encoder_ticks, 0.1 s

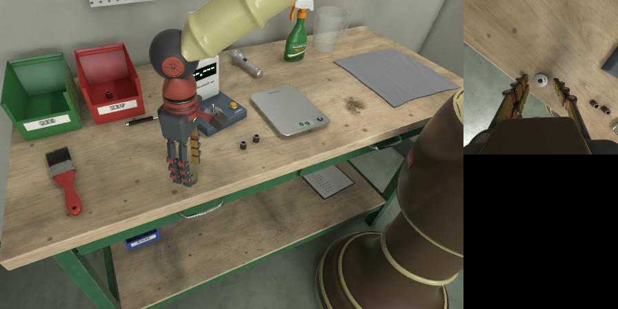R joints -25 55 12 57 0 56 25, 734 324 44, -1 -1 -100, 0 -100 1, 58. Torso joints 315. Camera 493 727 555, 23 -67 -71, -94 -35 3
1767,2670,2187,2700,2049,2687,2327,58,315

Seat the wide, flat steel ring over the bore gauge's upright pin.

1768,2678,2191,2698,2049,2674,2327,58,315
